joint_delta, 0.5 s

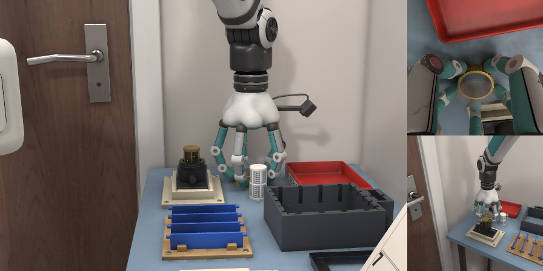R joints -4 63 71 0 46 -152, 712 42 19, 0 0 -100, -91 41 0, 51, tips 0 -33 146, 33 -11 146, 20 28 146, -19 27 146, -31 -10 146. Torso joints 728. Camera -43 -414 307, 78 58 -24, 59 -81 -1

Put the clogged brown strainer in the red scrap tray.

R500481509500509500510t500494500i503500500m502503500r496504500l494498500
